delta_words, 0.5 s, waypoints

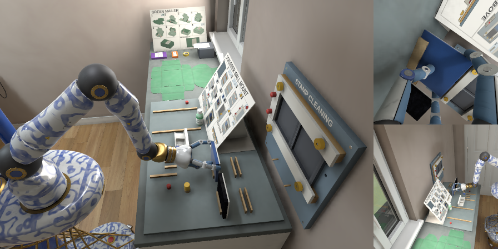R 61 721 581, 93 36 7, 36 -93 3, 85, tips 0 -12 147, 63 33 148, -60 33 149. Base. Camera 801, -3 67 74, 100 4 0

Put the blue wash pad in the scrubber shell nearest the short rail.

R right 2 up 42 away 1 tipaway 0 close 17t500500500i485495502m521491502 B500500500
